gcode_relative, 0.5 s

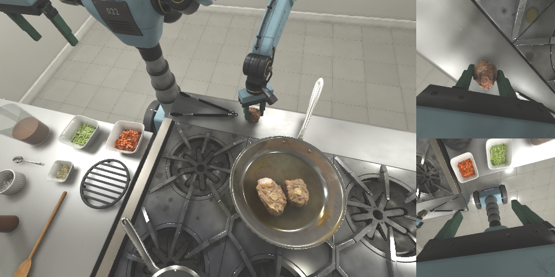R 357 3 369, 0 0 -100, 0 -100 0, 110. L 250 552 22, 20 11 -97, 51 -86 0, 50. Camera 675 539 666, -40 -19 -90, -27 96 -8

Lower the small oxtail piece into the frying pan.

T2 G91 G1 X12.3 Y4.8 Z72.4 A0.0 B0.0 C0.0 S45.8
